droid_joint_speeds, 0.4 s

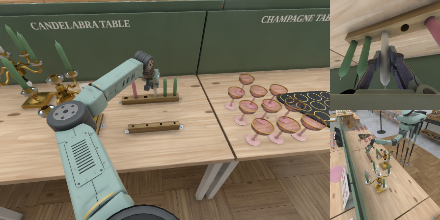R joints -22 90 87 75 101 62 159, 925 -234 849, 44 -30 -85, 56 83 0, 20. Torso joints 621. Base. Camera 232 -30 1353, 67 -26 -70, -36 -93 0

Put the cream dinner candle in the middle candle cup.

[-0.17, 0.25, -0.16, 0.11, -0.18, 0.22, -0.06, 1.00, 0.000, 0.000, 0.000, 0.000]
